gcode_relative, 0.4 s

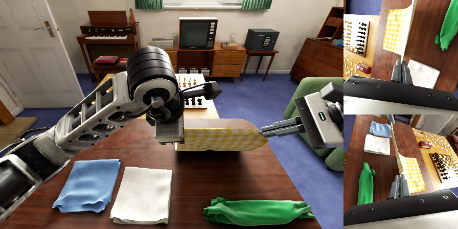R 419 -247 1011, 32 70 -63, 89 0 45, 2. L 415 -17 1020, 44 -21 -87, -89 -1 -45, 2. Base. Head 0 37. Camera 127 0 1289, 80 0 -61, 0 -100 0

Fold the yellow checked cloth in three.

T1 G91 G1 X-31.0 Y0.2 Z-31.2 A0.2 B3.5 C0.0 S3.3
T2 G91 G1 X-30.1 Y-0.6 Z-31.5 A0.2 B3.6 C0.0 S3.9
